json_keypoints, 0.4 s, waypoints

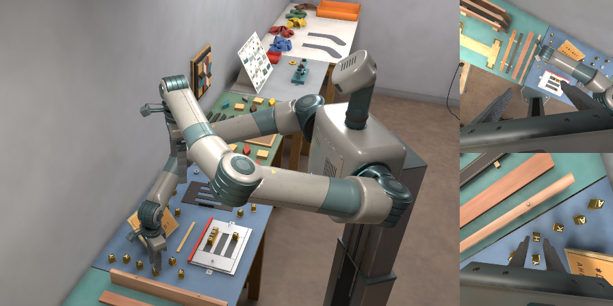R 662 -170 52, 0 0 -100, 31 -95 0, 36. L 569 -103 544, 0 0 -100, 0 -100 0, 128. Base. Camera 729 989 1359, -23 -79 -57, -96 26 3
{"right": {"points": [662.5, -170.6, 172.3, 653.5, -143.6, 52.4, 670.7, -197.2, 52.2]}, "left": {"points": [569.2, -103.3, 664.0, 569.0, -176.9, 543.8, 569.0, -28.9, 544.2]}, "base": [0.0, 0.0, 0.000]}

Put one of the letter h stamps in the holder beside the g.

{"right": {"points": [663.4, -170.7, 147.3, 654.8, -143.8, 27.4, 671.6, -197.5, 27.3]}, "left": {"points": [569.5, -102.8, 663.8, 569.4, -176.6, 543.7, 569.3, -28.6, 544.0]}, "base": [0.2, 0.1, 0.000]}
